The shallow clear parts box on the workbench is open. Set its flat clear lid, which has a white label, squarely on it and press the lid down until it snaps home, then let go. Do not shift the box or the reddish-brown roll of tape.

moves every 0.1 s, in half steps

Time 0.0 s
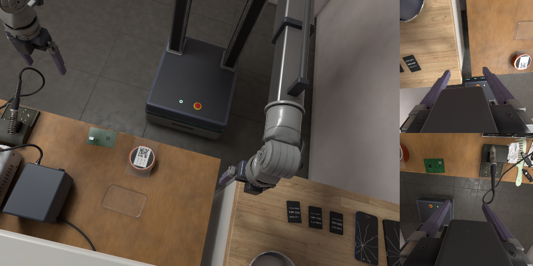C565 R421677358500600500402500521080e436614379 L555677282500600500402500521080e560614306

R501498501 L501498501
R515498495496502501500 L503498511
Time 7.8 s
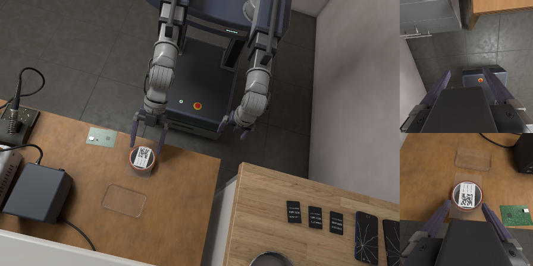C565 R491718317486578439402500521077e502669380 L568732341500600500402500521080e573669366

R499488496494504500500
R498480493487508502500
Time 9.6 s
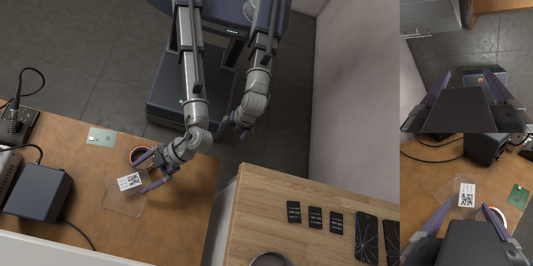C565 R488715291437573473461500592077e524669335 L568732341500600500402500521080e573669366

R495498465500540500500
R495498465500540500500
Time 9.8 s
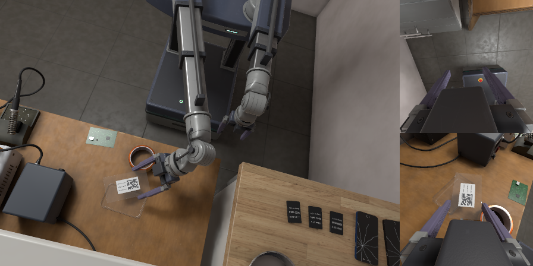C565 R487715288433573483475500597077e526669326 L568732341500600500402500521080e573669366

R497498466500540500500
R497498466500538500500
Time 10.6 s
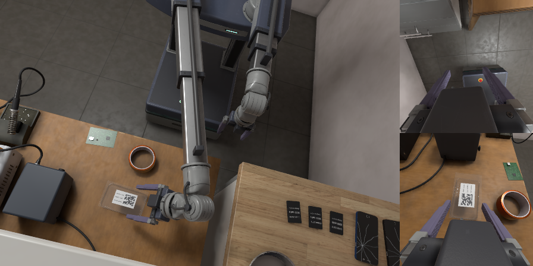C565 R486716275434574515522500597077e525669291 L568732341500600500402500521080e573669366

R498508493496510493500
hold
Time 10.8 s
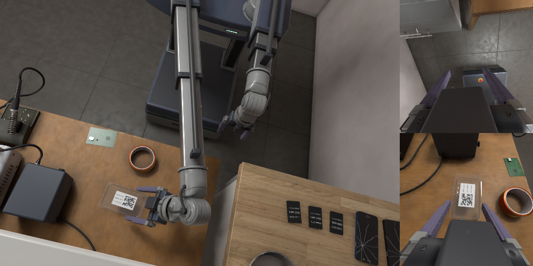C565 R486717274437576516527501596077e523669289 L568732341500600500402500521080e573669366

R501498501499500499500
hold
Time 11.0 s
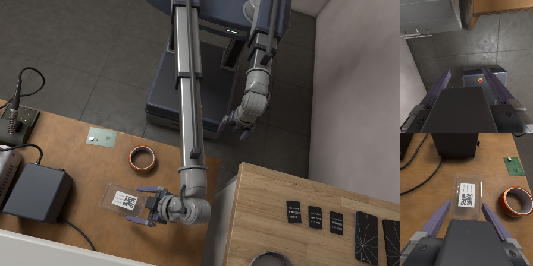C565 R486717274438576516527502596077e523669289 L568732341500600500402500521080e573669366

R499498501
R499498501
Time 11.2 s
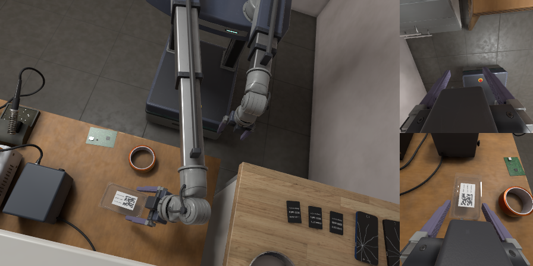C565 R486717274438577516527502596077e523669289 L568732341500600500402500521080e573669366

R497500503
R499502504500502497500
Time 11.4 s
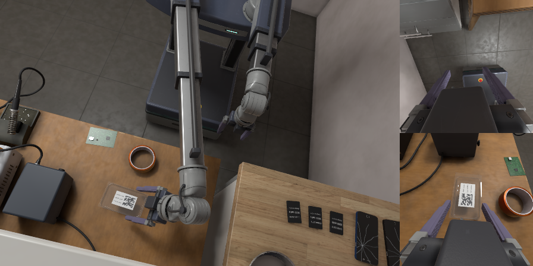C565 R486717274438577516527502596077e523669289 L568732341500600500402500521080e573669366

R500504503500502494500
R500506500501500493500
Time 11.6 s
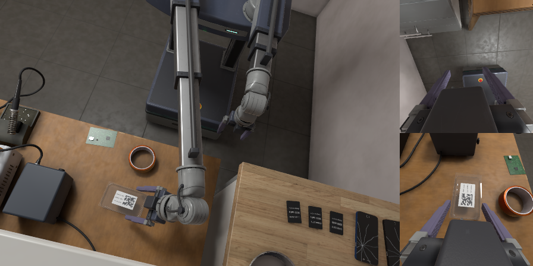C565 R486718274440578517528501596077e522669289 L568732341500600500402500521080e573669366

R500506500500500492500
R499506501498500493500
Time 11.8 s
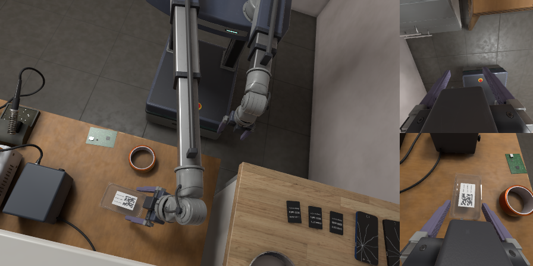C565 R486719274442580517528500596077e521669289 L568732341500600500402500521080e573669366

R500506503498500493500
R500506503498500493500
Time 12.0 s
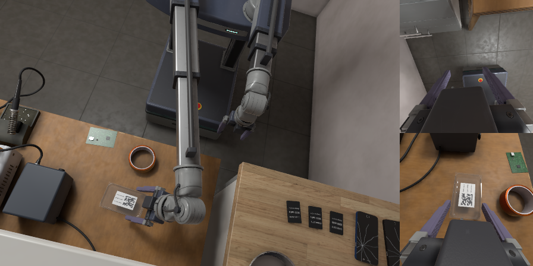C565 R486719274443580516527500596077e520669289 L568732341500600500402500521080e573669366

R500508500497500492500
R500508500497500492500
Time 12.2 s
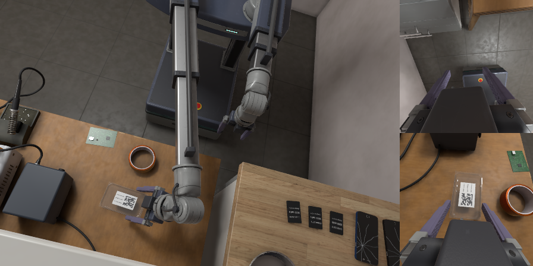C565 R486720274444581516527500596077e520669290 L568731342500600500402500521080e573669366

R500510500497500492500
R499512501497500492500
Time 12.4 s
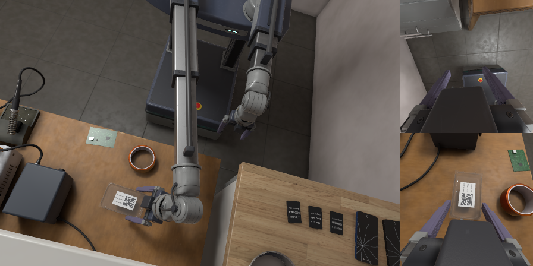C565 R486720274445582515527500596077e519669289 L568731342500600500402500521080e573669366

R499500499500500500500
hold
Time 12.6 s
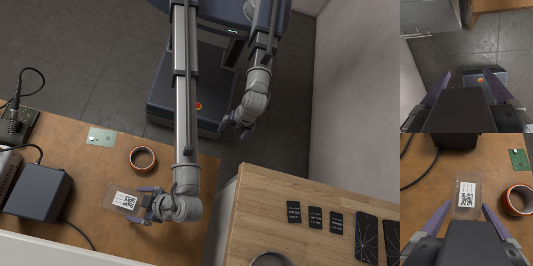C565 R486720274445582515527500596077e519669290 L568732342500600500402500521080e573669366

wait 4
R500500500500500500500
hold
hold
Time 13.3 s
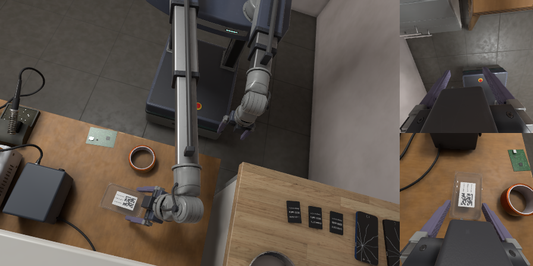C565 R486720274444582515527501596077e519669290 L568732342500600500402500521080e573669366

hold
R500500500500500500510
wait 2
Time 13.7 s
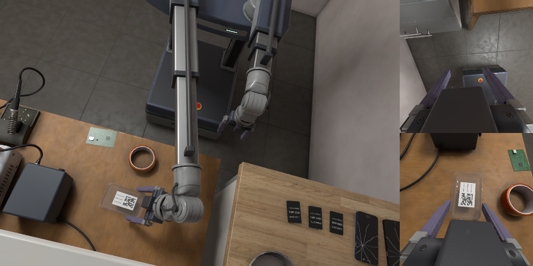C565 R486720274445582515527501596078e519669290 L568732342500600500402500521080e573669366

R500494500501500504500
R499482501504500513500
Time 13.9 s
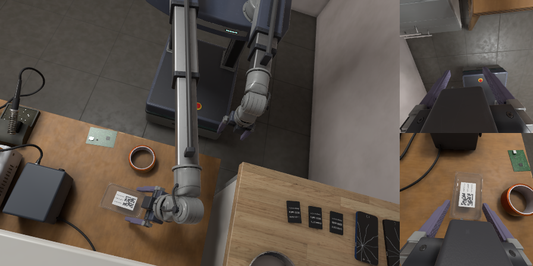C565 R486720274443581516527500596080e520669290 L568732341500600500402500521080e573669366

R502470510507500518500
R503464523507500521500
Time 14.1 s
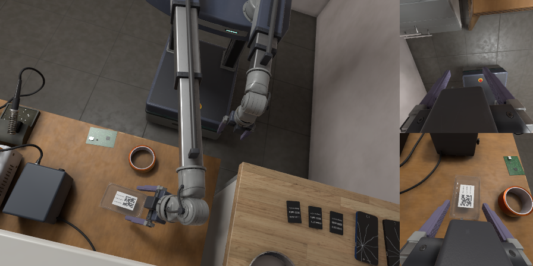C565 R486717275438576518527500596080e522669289 L568732341500600500402500521080e573669366

R506462545507500524500
R510462565506500523500
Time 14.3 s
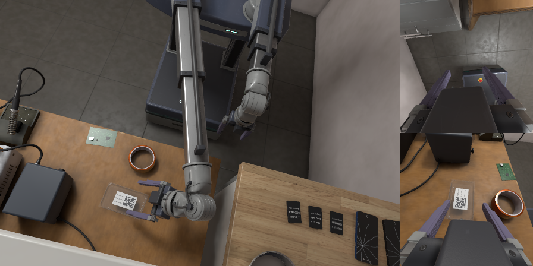C565 R486714278433572519527500596080e526669292 L568732341500600500402500521080e573669366

R508468572505500518500
R507476568504500513500
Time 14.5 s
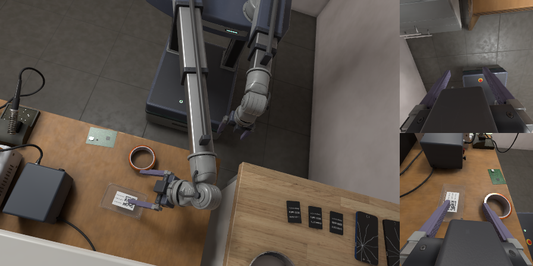C565 R487711287428566520527500596080e529669298 L568732341500600500402500521080e573669366

R505486547
R503492523
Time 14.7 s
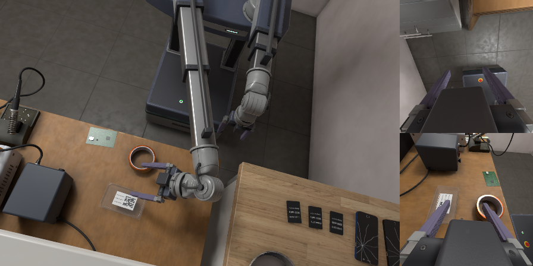C565 R488710291427565521527500596080e531669303 L568732341500600500402500521080e573669366

hold
R500496500500500500500
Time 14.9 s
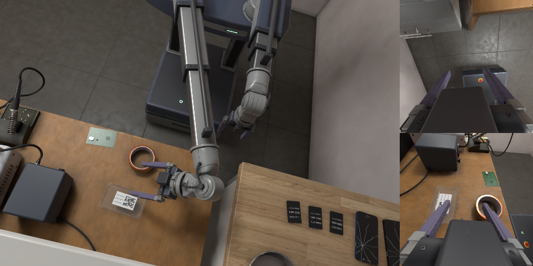C565 R488710291427565521527499596080e531669303 L568732341500600500402500521080e573669366

hold
hold
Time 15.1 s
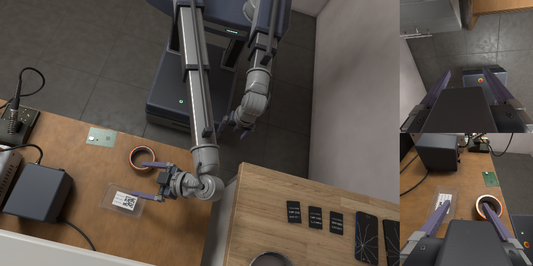C565 R488710291427565521527499596080e531669303 L568732341500600500402500521080e573669366

hold
hold
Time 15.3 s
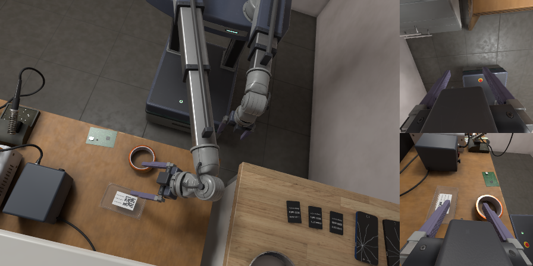C565 R488710291427565521527499596080e531669303 L568732341500600500402500521080e573669366

hold
hold
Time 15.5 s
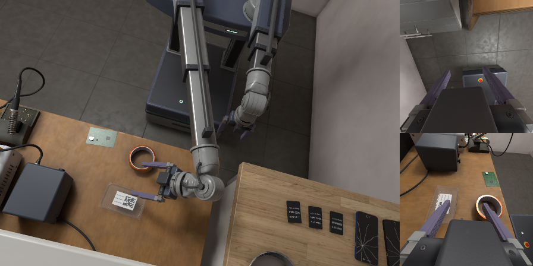C565 R488710291427565521527499596080e531669303 L568732341500600500402500521080e573669366

done
